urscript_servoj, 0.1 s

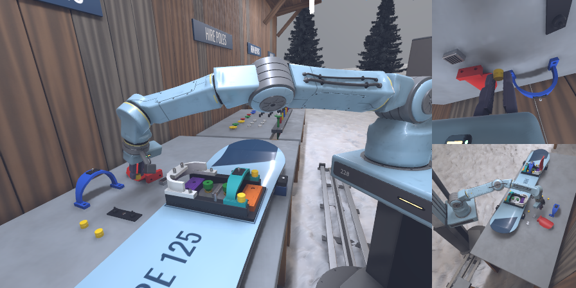R joints -1 77 -51 40 23 68 9, 800 -205 68, 22 -27 -94, 81 59 2, 15. Torso joints 568. Base. Camera 715 425 325, -25 -92 -30, -96 28 -7
servoj([-0.0199, 1.3465, -0.8820, 0.6917, 0.4030, 1.1912, 0.1619])
rq_move(201)
set_torso([0.568])
set_base([0.000, 0.000, 0.0000])

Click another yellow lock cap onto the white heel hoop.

servoj([-0.0990, 1.2248, -0.8791, 0.9051, 0.4130, 1.1362, 0.0773])
rq_move(223)
set_base([0.000, 0.000, 0.0001])
